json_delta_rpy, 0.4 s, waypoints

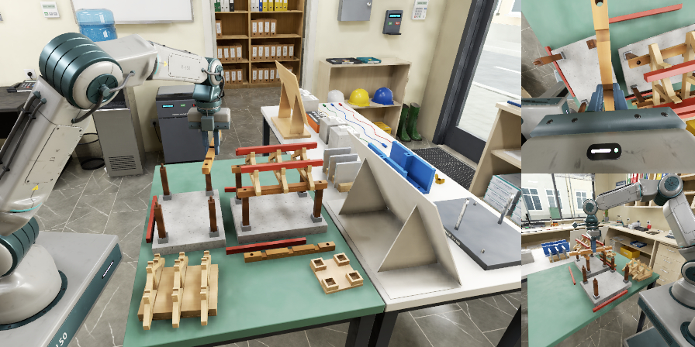R 405 398 233, -1 1 -100, 100 6 -1, 17. Base. Camera 606 -452 637, -6 87 -49, 100 7 0

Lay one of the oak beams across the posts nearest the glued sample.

{"arm": {"position": {"x": -2.3, "y": -39.3, "z": -25.9}, "rotation": {"roll": 0.1, "pitch": 0.0, "yaw": 11.7}, "grip": 0.00}}
